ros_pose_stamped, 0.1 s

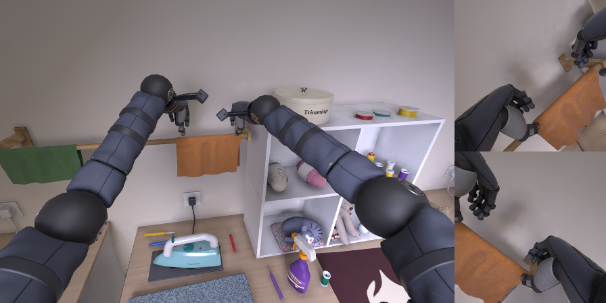R 836 -31 1319, 50 13 -85, 83 22 52, 28, tips 15 25 125, 21 68 126, 4 68 126, -13 69 122, -27 71 109. L 818 143 1326, 32 -1 -95, -95 3 -32, 28, tips 15 -25 125, 21 -68 126, 4 -68 125, -12 -68 121, -27 -71 109. Base. Head 0 27. Camera 143 0 1581, 89 0 -46, 0 -100 0
right_pose: {position: {x: 0.8360, y: -0.0308, z: 1.3189}, orientation: {x: 0.587, y: 0.763, z: 0.214, w: 0.164}}
right_gripper: {position: 0.0277}
right_thumb: {thumb_x: 0.0147, thumb_y: 0.0252, thumb_z: 0.1246}
right_index: {index_x: 0.0211, index_y: 0.0677, index_z: 0.1257}
right_middle: {middle_x: 0.0039, middle_y: 0.0681, middle_z: 0.1256}
right_ring: {ring_x: -0.0125, ring_y: 0.0689, ring_z: 0.1216}
right_little: {little_x: -0.0273, little_y: 0.0710, little_z: 0.1092}
left_pose: {position: {x: 0.8183, y: 0.1426, z: 1.3257}, orientation: {x: -0.685, y: 0.710, z: -0.115, w: 0.112}}
left_gripper: {position: 0.0281}
left_thumb: {thumb_x: 0.0149, thumb_y: -0.0251, thumb_z: 0.1245}
left_index: {index_x: 0.0212, index_y: -0.0679, index_z: 0.1256}
left_middle: {middle_x: 0.0039, middle_y: -0.0685, middle_z: 0.1255}
left_ring: {ring_x: -0.0124, ring_y: -0.0682, ring_z: 0.1212}
left_little: {little_x: -0.0272, little_y: -0.0710, little_z: 0.1092}
base: {forward: 0.0000, left: 0.0000, turn_left: 0.000}
head: {pan: -0.001, tilt: 0.472}

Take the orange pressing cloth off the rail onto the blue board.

right_pose: {position: {x: 0.8504, y: -0.0278, z: 1.3087}, orientation: {x: 0.587, y: 0.762, z: 0.216, w: 0.168}}
right_thumb: {thumb_x: 0.0148, thumb_y: 0.0257, thumb_z: 0.1239}
right_ring: {ring_x: -0.0125, ring_y: 0.0684, ring_z: 0.1209}
right_little: {little_x: -0.0274, little_y: 0.0706, little_z: 0.1094}
left_pose: {position: {x: 0.8298, y: 0.1436, z: 1.3135}, orientation: {x: -0.690, y: 0.705, z: -0.118, w: 0.114}}
left_gripper: {position: 0.0282}
left_thumb: {thumb_x: 0.0150, thumb_y: -0.0250, thumb_z: 0.1245}
left_little: {little_x: -0.0273, little_y: -0.0711, little_z: 0.1092}
base: {forward: -0.0001, left: 0.0000, turn_left: 0.000}
